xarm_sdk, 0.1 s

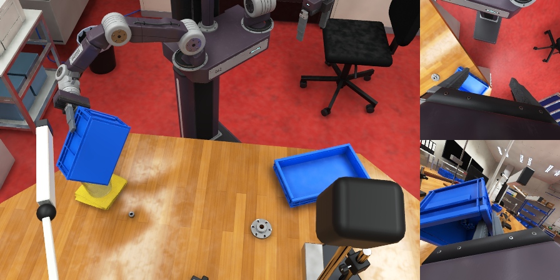R 171 -737 385, 94 -35 -2, -25 -71 66, 12. L 383 129 495, 0 0 -100, 0 100 0, 110. Camera 1073 -893 1373, -48 38 -79, 62 78 0
right.set_servo_cartesian([170.6, -737.2, 385.2, 91.5, -48.7, 68.4])
right.set_gripper_position(91)
left.set_servo_cartesian([383.1, 129.4, 495.3, 179.9, 0.0, -180.0])
left.set_gripper_position(850)

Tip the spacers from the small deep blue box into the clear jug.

right.set_servo_cartesian([161.0, -737.5, 384.4, 85.9, -50.0, 72.4])
right.set_gripper_position(9)
left.set_servo_cartesian([382.9, 130.0, 495.3, 179.9, 0.0, -180.0])
